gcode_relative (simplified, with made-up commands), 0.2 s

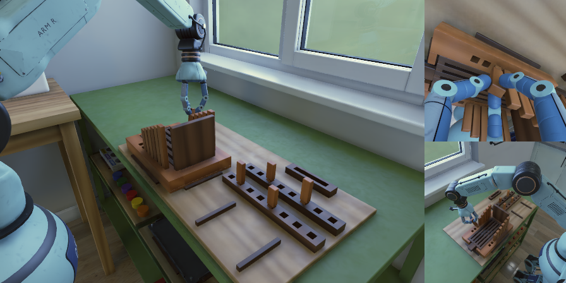R 502 214 130, -18 -21 -96, 2 -98 20, 13, tips 0 -15 145, 13 7 146, -13 6 146. Base. Camera 72 -510 466, 51 72 -47, 81 -58 -2

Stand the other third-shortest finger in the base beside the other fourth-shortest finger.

G91 G1 X-8.4 Y-8.1 Z-3.7 A5.0 B-5.4 C-0.2 S0.0
M100 (thumb) 0.0 -0.5 1.0
M100 (middle) 1.2 1.5 0.2
